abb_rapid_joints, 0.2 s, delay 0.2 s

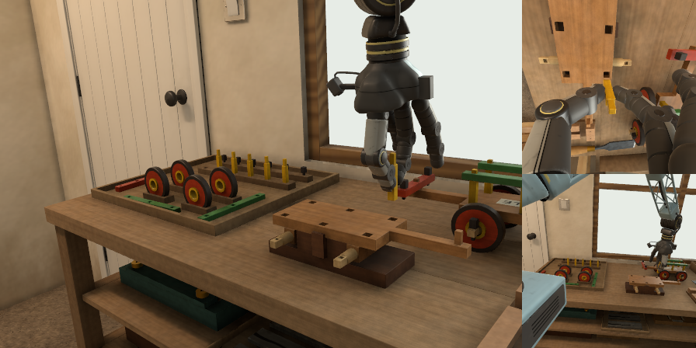R joints 33 51 -2 81 8 44 -49, 734 -447 973, 10 1 -100, 98 15 10, 5, tips 0 -16 175, 30 95 176, 0 12 178, -30 95 176. Torso joints 603. Camera 123 -890 1181, 60 76 -26, 77 -63 -6
MoveAbsJ [33.3,51.1,-2.4,80.6,8.2,44.4,-49.0], vmax, fine, tool0;
g_MoveTo 4.7;
Set_thumb [0.0,-15.8,175.0];
Set_index [30.3,94.7,175.9];
Set_middle [0.0,12.2,177.9];
Set_ring [-30.3,94.7,175.9];
Set_torso [602.9];

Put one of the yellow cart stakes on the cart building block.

MoveAbsJ [33.2,51.5,-2.5,80.8,8.1,43.6,-48.9], vmax, fine, tool0;
g_MoveTo 0.0;
Set_thumb [0.0,10.4,161.7];
Set_index [30.3,95.5,175.7];
Set_middle [0.0,-28.9,152.9];
Set_ring [-30.3,95.5,175.7];
